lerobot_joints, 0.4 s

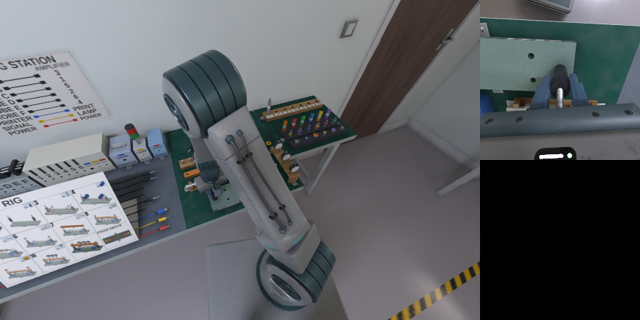R joints -42 33 -14 129 23 20 -12, 392 189 74, 0 0 -100, -35 94 0, 26. Torso joints 567. Base. Head -9 52. Camera -2 139 772, 61 -9 -78, -15 -99 0
{"j1.pos": -41.6, "j2.pos": 33.3, "j3.pos": -13.8, "j4.pos": 129.2, "j5.pos": 23.0, "j6.pos": 19.6, "j7.pos": -12.4, "grip.pos": 24, "t1.pos": 567.0, "forward.pos": 0.0, "left.pos": 0.0, "turn_left.pos": 0.0, "pan.pos": -8.5, "tilt.pos": 51.6}

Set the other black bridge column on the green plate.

{"j1.pos": -53.3, "j2.pos": 35.9, "j3.pos": -27.4, "j4.pos": 129.3, "j5.pos": 42.1, "j6.pos": 23.6, "j7.pos": 25.5, "grip.pos": 0, "t1.pos": 566.9, "forward.pos": 0.0, "left.pos": 0.0, "turn_left.pos": 0.0, "pan.pos": -8.4, "tilt.pos": 51.6}
